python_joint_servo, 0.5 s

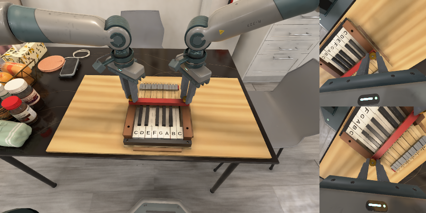R joints 116 22 -124 111 -73 60 135, 545 -88 107, 0 0 -100, 84 54 0, 25. L joints 101 34 -103 113 95 -79 -134, 544 131 106, 1 0 -100, 54 84 0, 25. Torso joints 596. Base. Head 2 51. Camera 130 3 565, 62 2 -78, 4 -100 0
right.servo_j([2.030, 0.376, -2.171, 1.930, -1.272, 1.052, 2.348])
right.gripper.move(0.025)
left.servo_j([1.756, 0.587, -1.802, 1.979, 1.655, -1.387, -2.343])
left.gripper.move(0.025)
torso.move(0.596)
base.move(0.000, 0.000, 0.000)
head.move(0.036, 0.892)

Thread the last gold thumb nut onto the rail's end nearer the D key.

right.servo_j([2.002, 0.388, -2.138, 1.927, -1.296, 1.083, 2.046])
right.gripper.move(0.040)
left.servo_j([1.758, 0.586, -1.808, 1.982, 1.652, -1.384, -2.023])
left.gripper.move(0.040)
